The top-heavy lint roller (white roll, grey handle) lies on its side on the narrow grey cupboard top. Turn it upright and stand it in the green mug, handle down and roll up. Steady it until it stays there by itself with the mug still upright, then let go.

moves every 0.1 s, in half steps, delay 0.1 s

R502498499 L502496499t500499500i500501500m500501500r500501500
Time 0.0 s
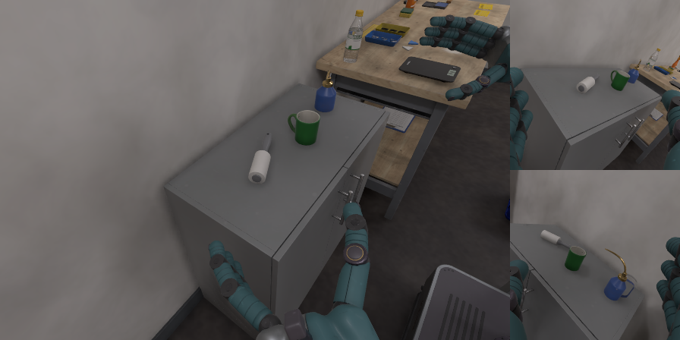C544 R633588454400507502499460592202t500381732i537616735m500616735r463616735e759477454 L508604316485507599592465517202t500620732i537383734m500383734r463383734e573501212

R502496499 L502496506498500501500t500494500i500506500m500506500r500506500
L502498516496502502500t500488500i500512500m500512500r500512500
L501500539492502506500t500489500i500512500m500512500r500512500
L501502560486504508500t500490500i500511500m500511500r500511500
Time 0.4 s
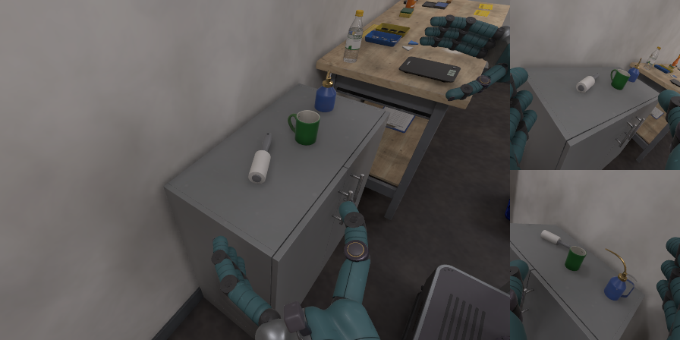C544 R633588454400507502499460592202t500381732i537616735m500616735r463616735e759477454 L508605320486510598593467517186t500609732i537394735m500394735r463394735e572500214

R503498501 L501502582480504508500t500493500i500511500m500511500r500511500
L500502595476504510500t500494500i500511500m500511500r500511500
L500504600473506513500t500494500i500511500m500511500r500511500
L500506600471506514500t500493500i500511500m500511500r500511500
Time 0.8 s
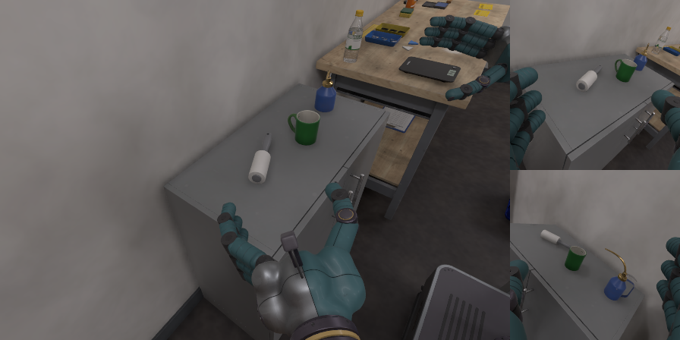C544 R633588454400507502499460592202t500381732i537616735m500616735r463616735e759477454 L508607339488524596596478517166t500601733i537407735m500407735r463407735e569492225

L500506600470506512500t500492500i500511500m500511500r500511500
L501506601469506513500t500491499i500511500m500511500r500511500
R502496499 L498508600468506516500t500491499i500512500m500512500r500512500
L499510598468506516500t500491499i500512500m500512500r500512500
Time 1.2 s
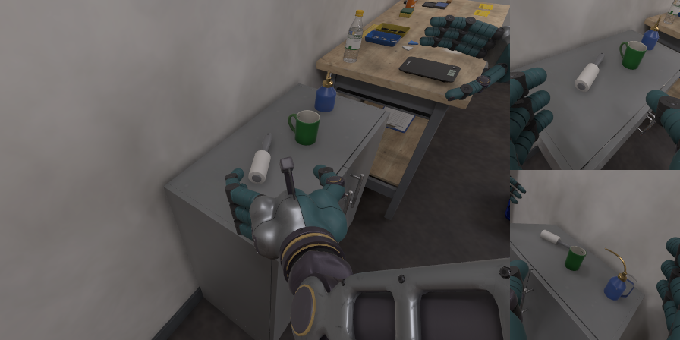C544 R633588454400507502499460592202t500381732i537616735m500616735r463616735e759477454 L508611361490542590598491515142t500592732i537421735m500421735r463421735e567484241

L499510591466506516500t500490500i500512500m500512500r500512500
L498510585466506516500t500490500i500512500m500512500r500512500
L498512579466506516500t500489500i500512500m500512500r500512500
L498514574466506516500t500489500i500505500m500505500r500505500
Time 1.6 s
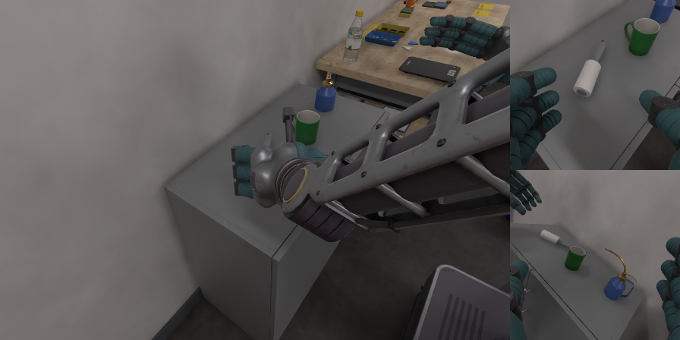C544 R633588454400507502499460592202t500381732i537616735m500616735r463616735e759477454 L507615380489561578599505510117t500581732i537435735m500435735r463435735e567476261

L497514571466506516500t500488500i500505500m500505500r500505500
L496516564466506516500t500489500i500503500m500503500r500503500e522472625
L499516555468506516500t500488500e525478624
L497516545470506517500t500497500i500502500m500502500r500502500e532482625
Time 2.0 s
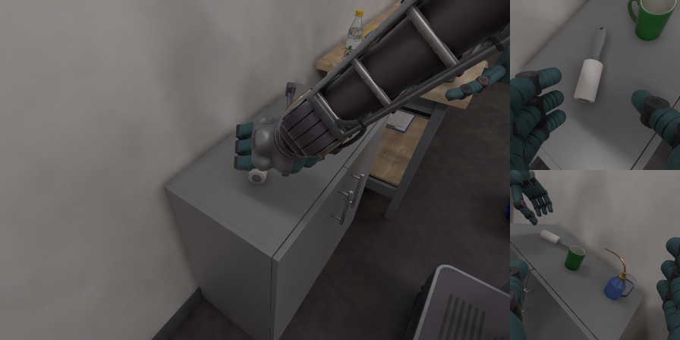C544 R633588454400507502499460592202t500381732i537616735m500616735r463616735e759477454 L506620393486576563598517501100t500568732i537440735m500440735r463440735e571471285

L496516538470506517500t500499500e542484634
L497520534469506515500t500496500e551490639
L496516532469506515500t500492499i500504499m500504499r500504499e558496640
L497518525469504515500t500497500i500501500m500501500r500501500
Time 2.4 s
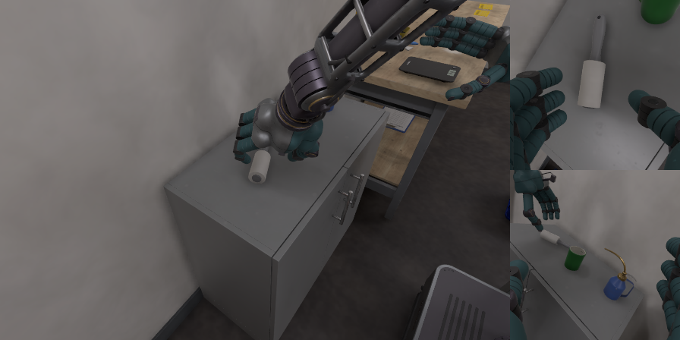C544 R633588454400507502499460592202t500381732i537616735m500616735r463616735e759477454 L505624400481585550596526492096t500565732i537441735m500441735r463441735e578468305

L498518520472504516500t500496500i500502500m500502500r500502500
L498516512476504514500t500500501i500499500m500499500r500499500
L497512503480502510500i500499500m500499500r500499500
L497506499486502508500
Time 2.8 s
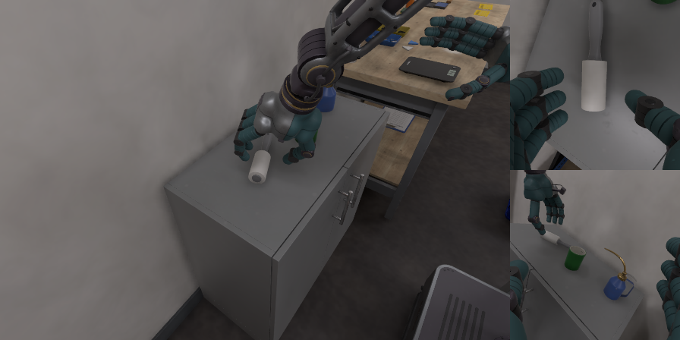C544 R633588455400507502499460592202t500381732i537616735m500616735r463616735e759477454 L503628405474591534593533483091t500562732i537442734m500442734r463442734e592470332

L499504498492502506500
hold
Lt500500499
hold
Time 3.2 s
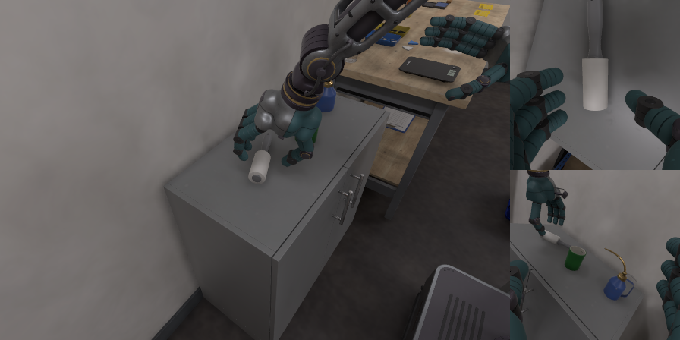C544 R633588454400507502499460592202t500381732i537616735m500616735r463616735e759477454 L503628405473591531592534481091t500562732i537442734m500442734r463442734e595471337

hold
L501498497
hold
L502496495
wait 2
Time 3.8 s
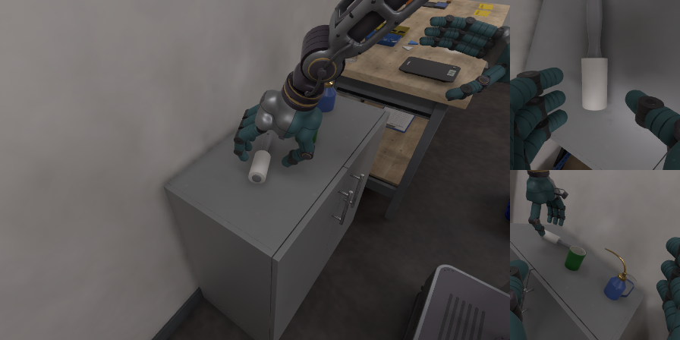C544 R633588454400507502499460592202t500381732i537616735m500616735r463616735e759477454 L503629405472591531592534481092t500562732i537442734m500442734r463442734e595470337

L500496496
hold
Li500501500m500501500r500501500
L498504501t500495500i500505500m500505500r500505500
L493516505
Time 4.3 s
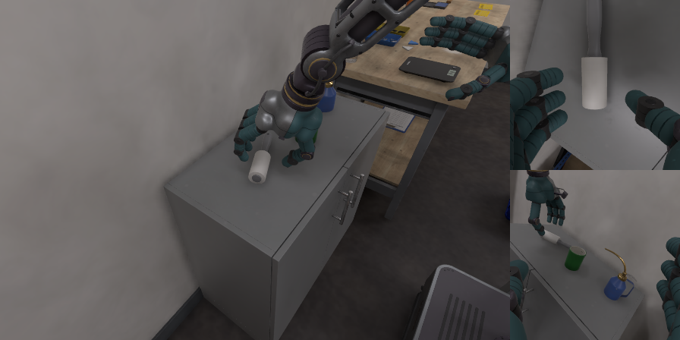C544 R633588454400507502499460592202t500381732i537616735m500616735r463616735e759477454 L503628404472591531592534481091t500562731i537442734m500442734r463442734e595470336

L490530508i500505500m500505500r500505500
L488540512t500495500i500505500m500505500r500505500
L488542512t500495500i500505500m500505500r500505500
L488540512i500505500m500505500r500505500
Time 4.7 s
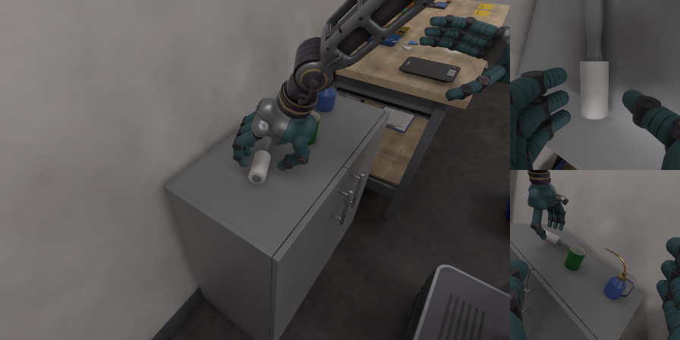C544 R633588454400507502499460592202t500381732i537616735m500616735r463616735e759477454 L501636407473592530592533481080t500556732i537448735m500448735r463448735e593477339

L490532508t500495500i500505500m500505500r500505500
L492524506t500495500i500505500m500505500r500505500
L494512502i500505500m500505500r500505500
L497508499t500496501i500505500m500505500r500505500
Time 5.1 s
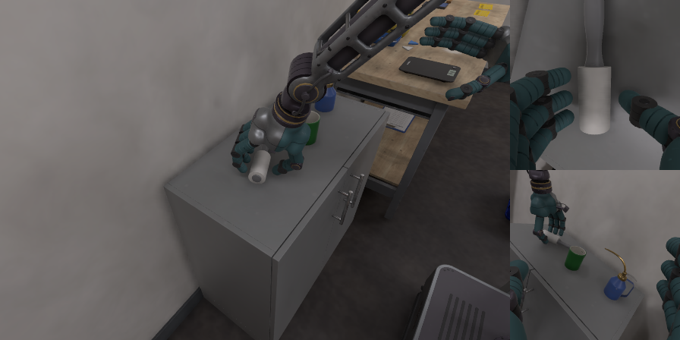C544 R633588454400507502499460592202t500381732i537616735m500616735r463616735e759477454 L499643410473592530592533480067t500550731i537454735m500454735r463454735e590486341

Lt500496501i500505500m500505500r500505500
L497506499t500496501i500505500m500505500r500505500
Lt500496500i500505500m500505500r500505500
Lt500496500i500505500m500505500r500505500
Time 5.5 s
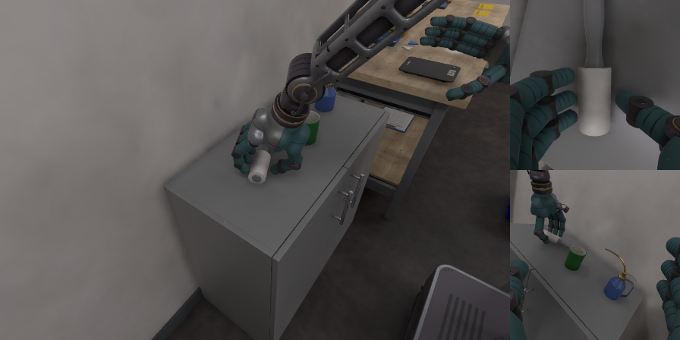C544 R633588454400507502499460592202t500381732i537616735m500616735r463616735e759477454 L499643410474592530592533480057t500545732i537459734m500459734r463459734e590486341

Lt500496500i500505500m500505500r500505500
Lt500496500i500505500m500505500r500505500
Lt500496501i500505500m500505500r500505500
Lt500501501i500505500m500499500r500505500
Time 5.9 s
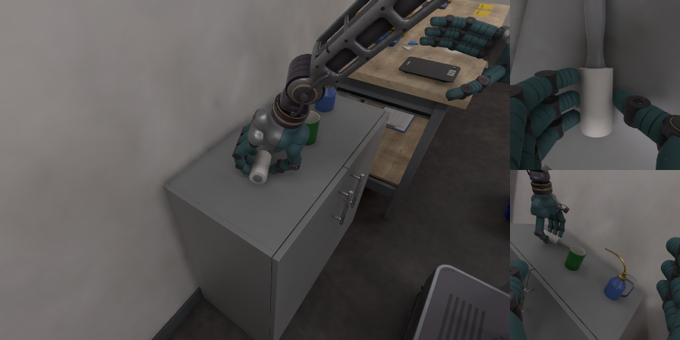C544 R633588454400507502499460592202t500381732i537616735m500616735r463616735e759477454 L499644410473592530592533481048t500541731i537465734m500464735r463465735e590486342

Li500501500m500499500r500499500
Lt500497499i500501499m500502499r500501499
Lt500492498i500503499m500505499r500503499
Lt500489497i500505498m500507498r500506498
Lm500506499
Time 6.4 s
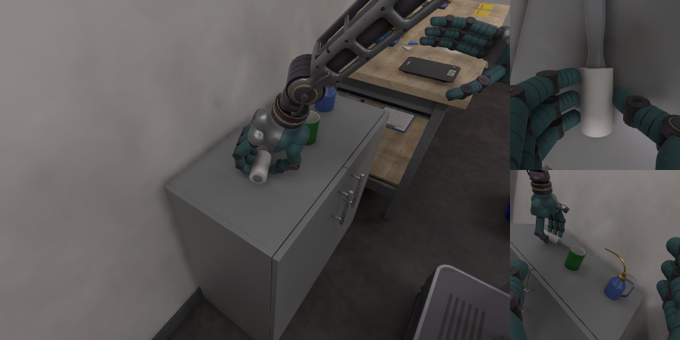C544 R633588454400507502499460592202t500381732i537616735m500616735r463616735e759477454 L499644410473591530592533481048t500541731i537466734m500465734r463465734e590486341

Lr500506499
Li500505499m500506499
L500494496
L500482496
L502460499498504505500
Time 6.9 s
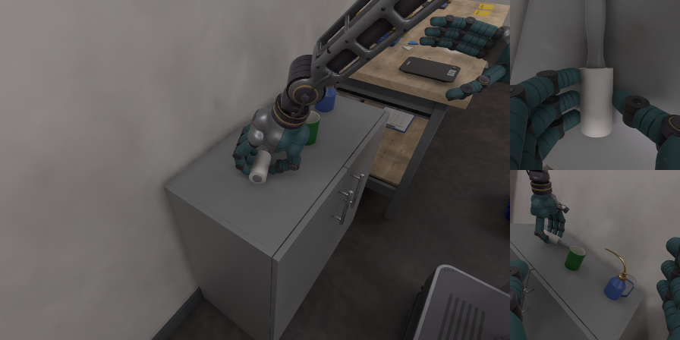C544 R633588454400507502499460592202t500381732i537616735m500616735r463616735e759477454 L498643410473591530592534481046t500540731i537467734m500465735r463466735e590485341

L505434502495512509500
R503496497 L510420502492520512500
L510420504488526518500
L512426508487528521500
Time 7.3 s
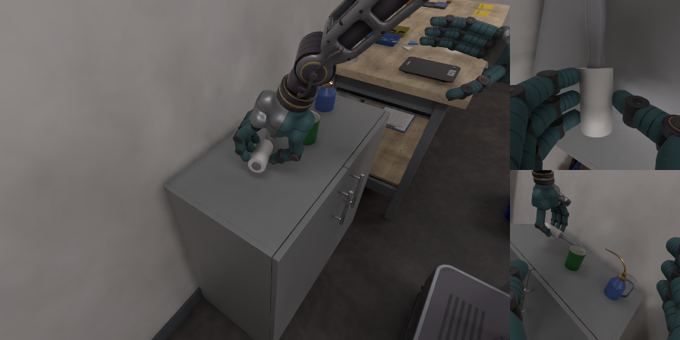C544 R634588454400507502499460592202t500381732i537616735m500616735r463616735e759477454 L500630410469590530586540470046t500540731i537467734m500465735r463466735e594477341

L516428513487528521500
L518428512487528521500
L523430514488528522500
L526434515488528522500
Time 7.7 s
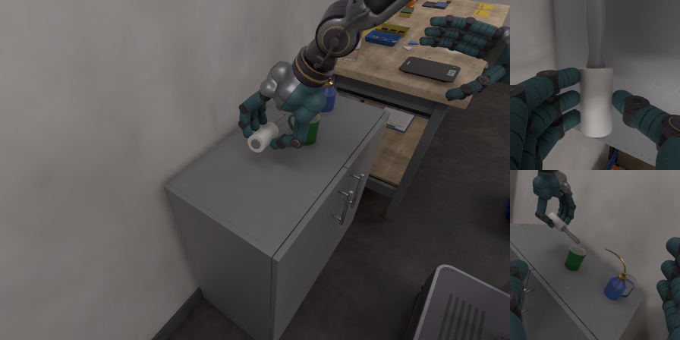C544 R633588454400507502499460592202t500381732i537616735m500616735r463616735e759477454 L504614414459586530567551446046t500540731i537467734m500465735r463466735e606462342

L527436519488528524500
L529438523488526524500
L531442524488526524500
L535446527489524526500
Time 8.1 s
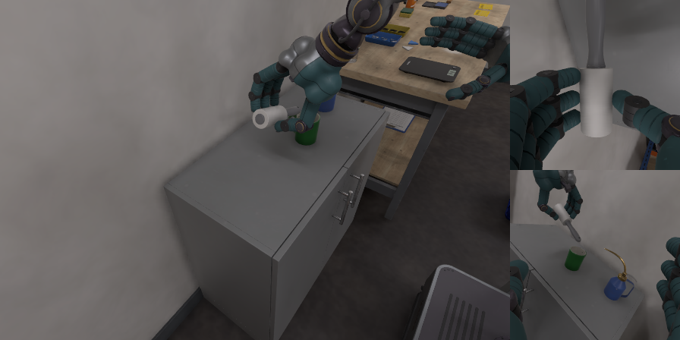C544 R633588454400507502499460592202t500381732i537616735m500616735r463616735e759477454 L510601419450580533544556430046t500540731i537467734m500465735r463466735e618453343

L535448527489524526500
L538452530489524526500
L538456530490522528500
L540460529491520530500
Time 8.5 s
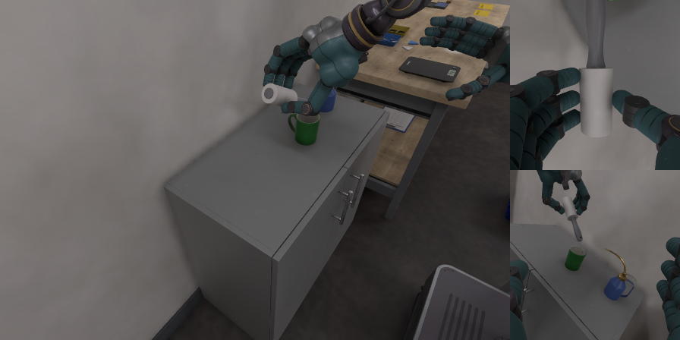C544 R633588454400507502499460592202t500381732i537616735m500616735r463616735e759477454 L516592425442573537522557421046t500540731i537467734m500465735r463466735e628449347

L543464530491520530500e583510548
L543468532489520531500
L542474533489518531500
L542478533490516532500
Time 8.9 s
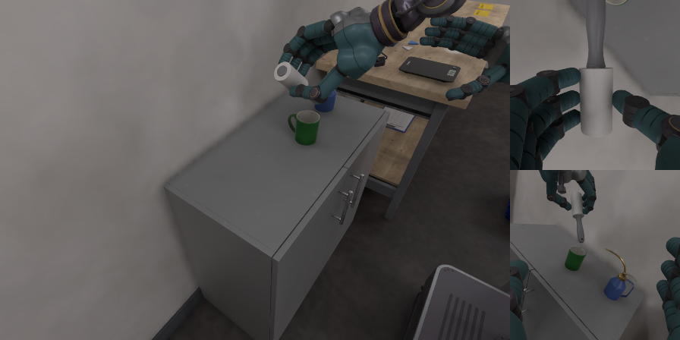C544 R633588454400507502499460592202t500381732i537616735m500616735r463616735e759477454 L526584433433560543493552415046t500540731i537467734m500465735r463466735e650450357

L541484531490516532500
L540488529488514533500
L537494526487512536500
L534500525487512536500
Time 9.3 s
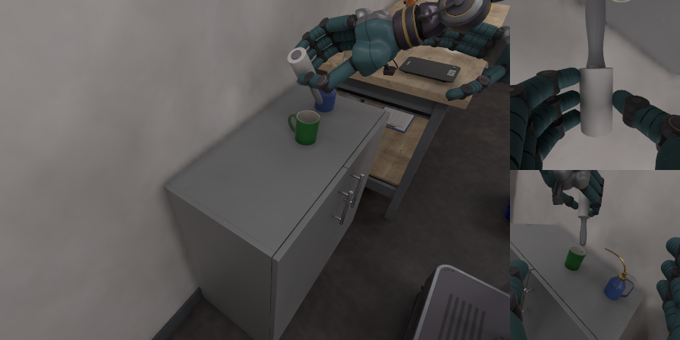C544 R633588454400507502499460592202t500381732i537616735m500616735r463616735e759477454 L533581440426549546474542413046t500540731i537467734m500465735r463466735e666458366

L531506522487510536500
L524512516486506534500
L517516510485504532500
L513516505487504527500
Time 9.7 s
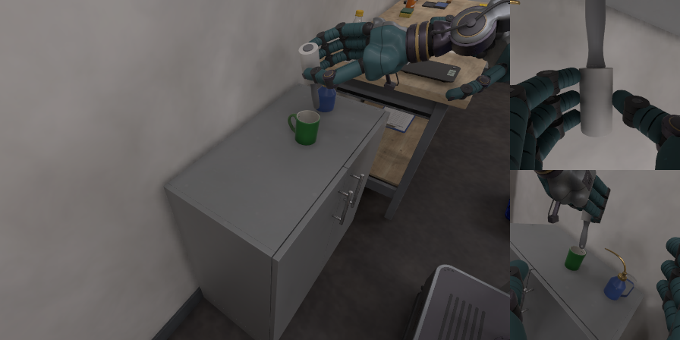C544 R633588454400507502499460592202t500381732i537616735m500616735r463616735e759477454 L539582445419535547459524412046t500540731i537467734m500465735r463466735e690479378

L507514501489502522500
L503510497494500516500
L501506497496500510500
L500502496499500507500
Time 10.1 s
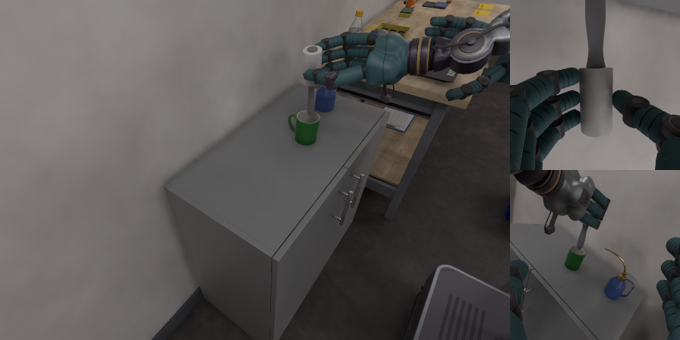C544 R633588454400507502499460592202t500381732i537616735m500616735r463616735e758477454 L541585446416527547455511412046t500540731i537467734m500465735r463466735e703499382

hold
hold
hold
hold
L500506496t500492498i500504499
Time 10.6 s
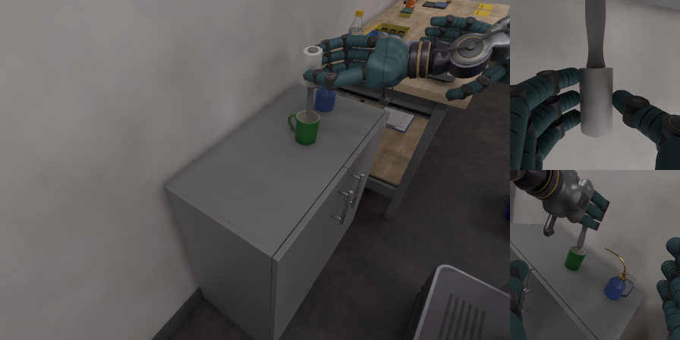C544 R633588454400507502499460592202t500381732i537616735m500616735r463616735e759477454 L541586446415525547454510412046t500540731i537467734m500465735r463466735e705504383

L501520493503500501500t500493499i500503500m500505499r500505499
L504538488509500501500t500494499i500502500m500504499r500504499e501550508
L505552485516498502500t500495499e498566510
L504560483520498502500t500495499m500503499r500503499e498582510
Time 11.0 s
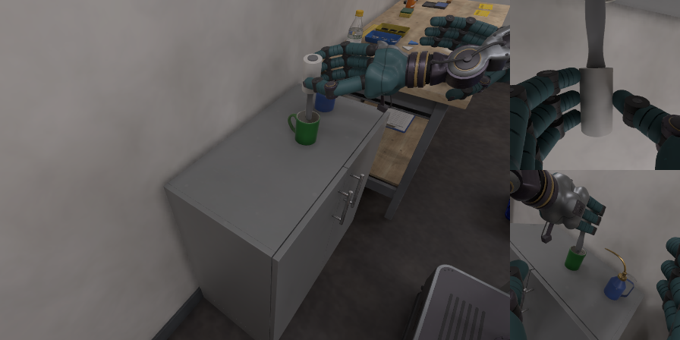C544 R633588454400507502499460592202t500381732i537616735m500616735r463616735e759477454 L541593444415522547455515412047t500541732i537467735m500465735r463466735e705512384

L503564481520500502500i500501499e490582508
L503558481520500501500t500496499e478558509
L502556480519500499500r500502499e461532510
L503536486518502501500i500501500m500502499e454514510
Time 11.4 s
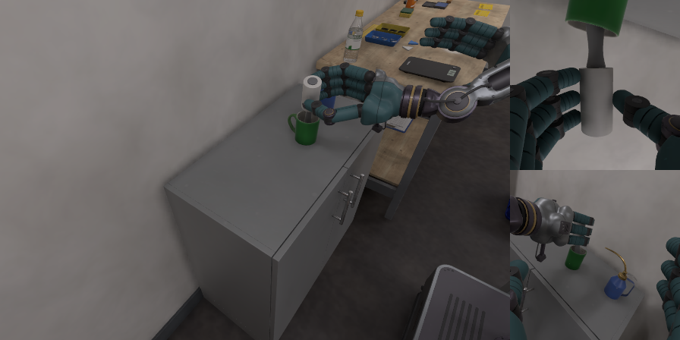C544 R633588454400507502499460592202t500381732i537616735m500616735r463616735e759477454 L542605442414515549455527415047t500541732i537467734m500466735r463466735e703523385

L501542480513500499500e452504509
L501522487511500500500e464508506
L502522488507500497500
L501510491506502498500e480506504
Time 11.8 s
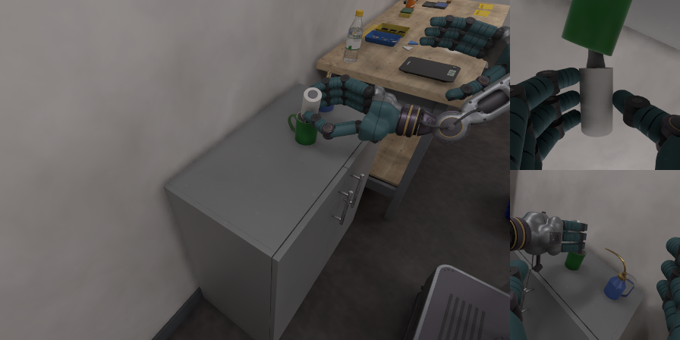C544 R633588454400507502499460592202t500381732i537616735m500616735r463616735e759477454 L542613439414509550456535418047t500541732i537467734m500465734r463466734e695526387

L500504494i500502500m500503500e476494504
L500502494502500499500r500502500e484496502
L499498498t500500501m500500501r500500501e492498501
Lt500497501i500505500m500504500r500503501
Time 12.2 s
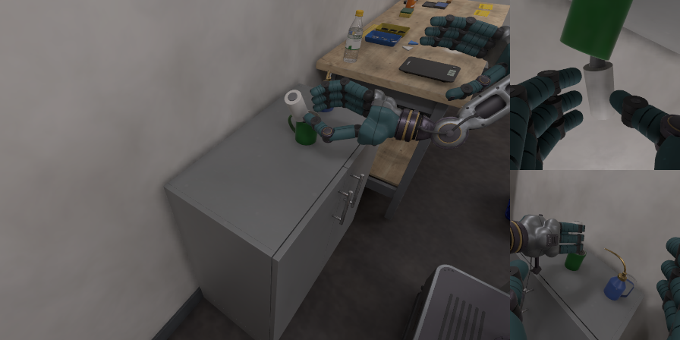C544 R633588454400507502499460592202t500381732i537616735m500616735r463616735e759477454 L542615438414509551455537419041t500537731i537469734m500468734r463469734e691526388

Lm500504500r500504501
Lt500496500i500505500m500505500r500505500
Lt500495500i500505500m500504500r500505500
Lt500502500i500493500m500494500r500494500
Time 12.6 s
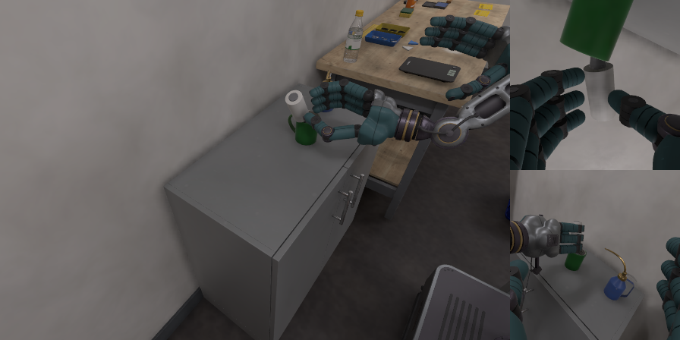C544 R633588454400507502499460592202t500381732i537616735m500616735r463616735e759477454 L542615438414509551455537419034t500534732i537473734m500472734r463472735e691526388

Lt500509500i500486500m500488500r500487500
Lt500515500i500481500m500482500r500482500
Lt500518500i500480500m500481500r500481500
Lt500519500i500481500m500481500r500481500
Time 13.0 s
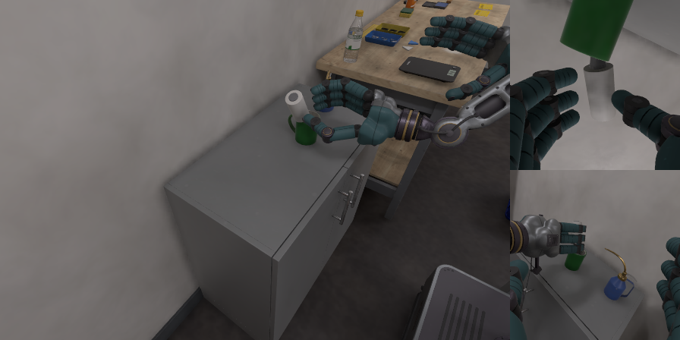C544 R633588454400507502499460592202t500381732i537616735m500616735r463616735e759477454 L542615438414509551455537419055t500543732i537460734m500459734r463459735e691526388

Lt500516500i500485500m500485500r500485500
hold
Li500495500
Li500498500r500498500
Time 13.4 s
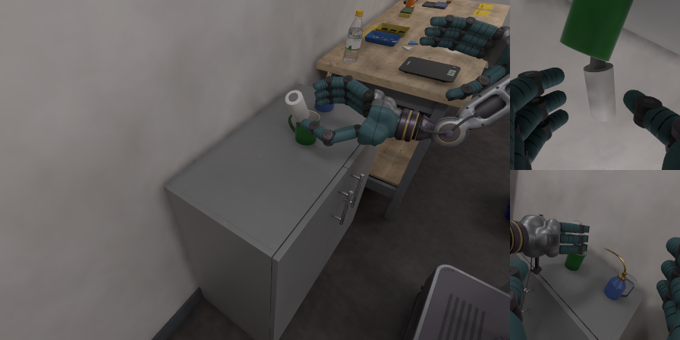C544 R633588454400507502499460592202t500381732i537616735m500616735r463616735e759477454 L542615438414509551455537419089t500560732i537443734m500442734r463443735e691526388

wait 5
L499494498
hold
hold
L503496497
L506494493t500506500i500494500m500494500r500494500
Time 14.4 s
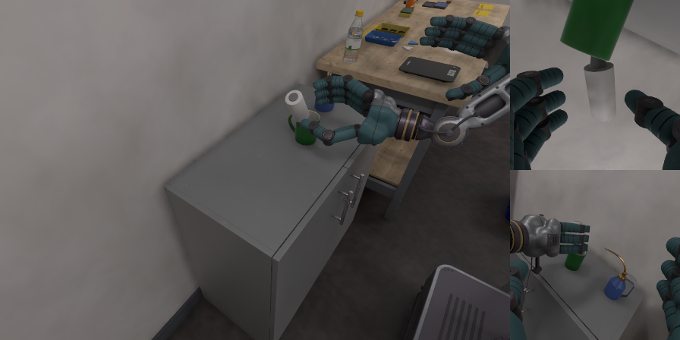C544 R633588454400507502499460592202t500381732i537616735m500616735r463616735e759477454 L542614438414509551455537419091t500561732i537442734m500442734r463442735e691526388

L512492488t500507500i500493500m500493500r500493500
L525488483
L539484475
L551478466
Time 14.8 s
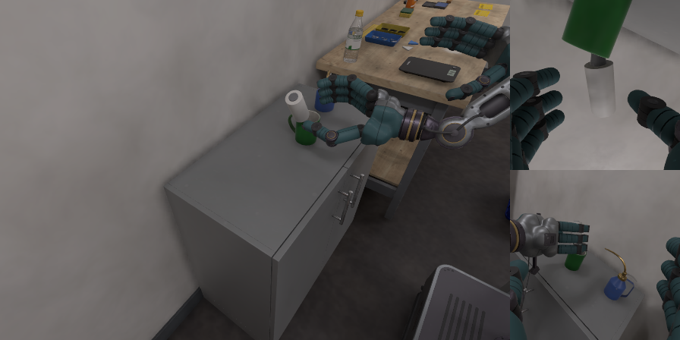C544 R633588454400507502499460592202t500381732i537616735m500616735r463616735e759477454 L546613436415509551455537419103t500567732i537435734m500436734r463435735e696523387

L558472463
L562466461
L562464461e538456487
L556464464e515444489
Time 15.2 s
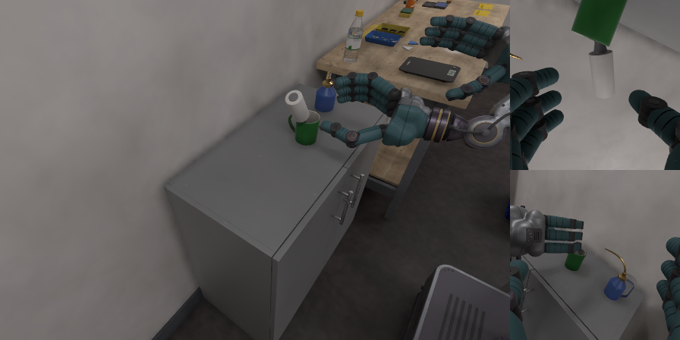C544 R633588454400507502499460592202t500381732i537616735m500616735r463616735e758477454 L559608428415509552455537419104t500567732i537435734m500435734r463435735e706514384

L546468470e515452489
L530474479e508468492
L518484486e497478497
L508490494e496490500
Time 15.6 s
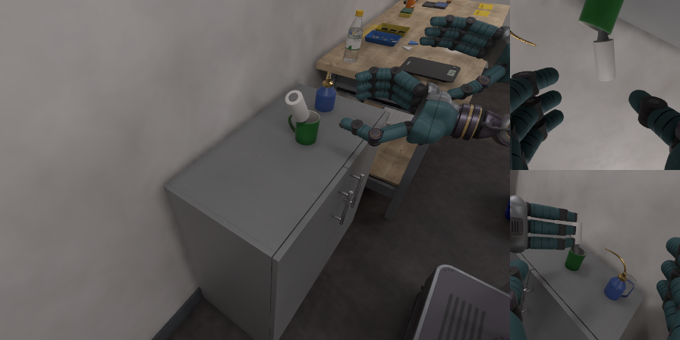C544 R633588454400507502499460592202t500381732i537616735m500616735r463616735e758477454 L568602423415509551455537419104t500567732i537435734m500435734r463435735e708505382

Le498500501
hold
hold
hold
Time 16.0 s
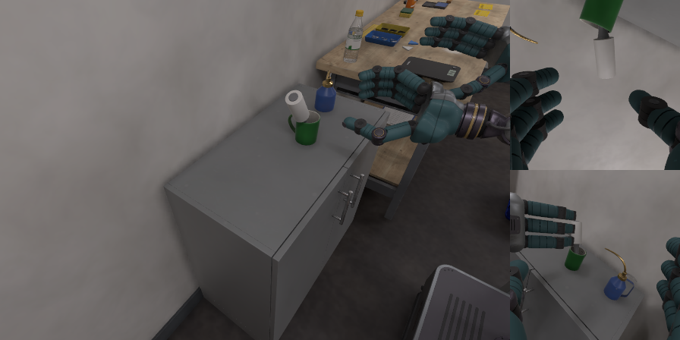C544 R633588454400507502499460592202t500381732i537616735m500616735r463616735e758477454 L568602423414509551455537419104t500567732i537435734m500435734r463435735e707504382

hold
hold
hold
hold
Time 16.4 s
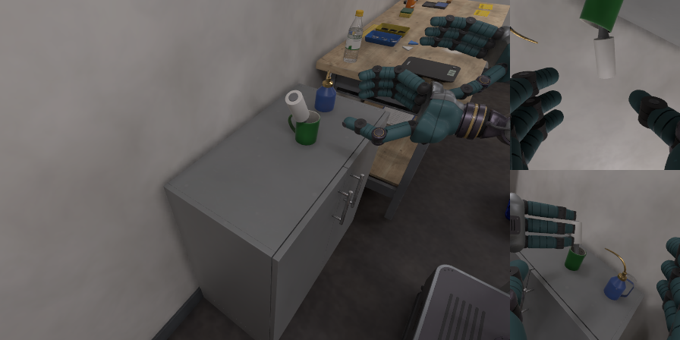C544 R633588454400507502499460592202t500381732i537616735m500616735r463616735e759477454 L568602423414509551455537419104t500567732i537435734m500435734r463435735e708504382

hold
hold
hold
hold
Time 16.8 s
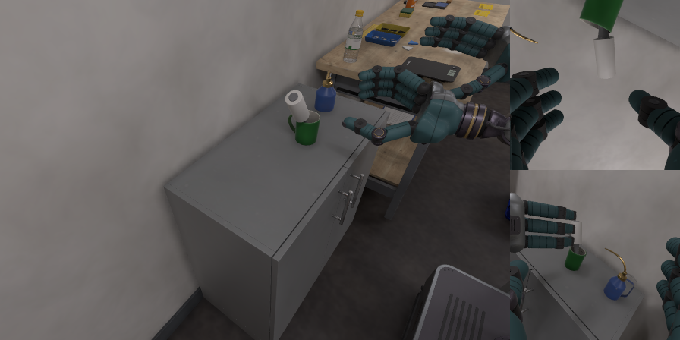C544 R633588454400507502499460592202t500381732i537616735m500616735r463616735e758477454 L568602423414509551455537419104t500567732i537435734m500435734r463435735e708504382

done
